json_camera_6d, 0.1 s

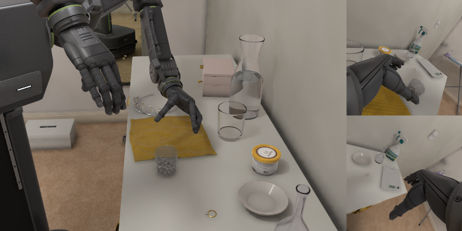R -122 -34 613, 0 87 49, 71 35 -61, 81, tips 13 -10 103, 18 89 104, 3 90 105, -11 90 102, -24 88 86. L 7 17 914, -31 78 -55, -94 -17 29, 81, tips 13 10 103, 18 -89 104, 3 -90 105, -11 -90 102, -24 -88 86. Camera 568, 0 -87 -49
{"right": {"position": [-0.122, -0.034, 0.613], "rotation": [0.704, -0.348, 0.619, 0.710, 0.350, -0.611], "gripper": 0.081, "thumb": [0.013, -0.010, 0.103], "index": [0.018, 0.089, 0.104], "middle": [0.003, 0.090, 0.105], "ring": [-0.011, 0.090, 0.102], "little": [-0.024, 0.088, 0.086]}, "left": {"position": [0.007, 0.017, 0.914], "rotation": [-0.133, -0.604, -0.786, -0.943, -0.167, 0.288], "gripper": 0.081, "thumb": [0.013, 0.010, 0.103], "index": [0.018, -0.089, 0.104], "middle": [0.003, -0.090, 0.105], "ring": [-0.011, -0.090, 0.102], "little": [-0.024, -0.088, 0.086]}}

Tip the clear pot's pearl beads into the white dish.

{"right": {"position": [-0.121, -0.034, 0.613], "rotation": [0.704, -0.348, 0.619, 0.710, 0.349, -0.611], "gripper": 0.081, "thumb": [0.013, -0.010, 0.103], "index": [0.018, 0.089, 0.104], "middle": [0.003, 0.090, 0.105], "ring": [-0.011, 0.090, 0.102], "little": [-0.024, 0.088, 0.086]}, "left": {"position": [0.000, 0.043, 0.908], "rotation": [-0.133, -0.605, -0.785, -0.943, -0.167, 0.288], "gripper": 0.081, "thumb": [0.013, 0.010, 0.103], "index": [0.018, -0.089, 0.104], "middle": [0.003, -0.089, 0.105], "ring": [-0.011, -0.090, 0.102], "little": [-0.024, -0.088, 0.086]}}
